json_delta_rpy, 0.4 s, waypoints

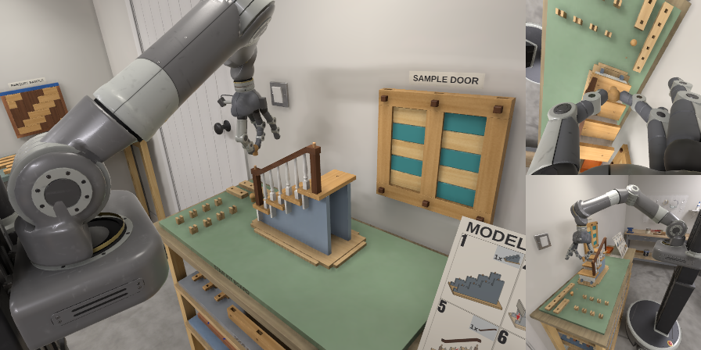R 571 387 286, 6 3 -100, 88 47 6, 18, tips 0 -21 175, 30 100 175, 0 20 177, -30 95 176. Base. Camera 93 -557 647, 43 81 -41, 86 -50 -11

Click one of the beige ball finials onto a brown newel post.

{"arm": {"position": {"x": -32.7, "y": -52.6, "z": 20.1}, "rotation": {"roll": -0.8, "pitch": 0.7, "yaw": 7.2}, "grip": 0.02, "thumb": {"thumb_x": 0.0, "thumb_y": 15.1, "thumb_z": -6.3}, "index": {"index_x": 0.0, "index_y": -0.1, "index_z": 0.1}, "middle": {"middle_x": 0.0, "middle_y": -23.1, "middle_z": -10.4}, "ring": {"ring_x": 0.0, "ring_y": -0.4, "ring_z": 0.2}}}
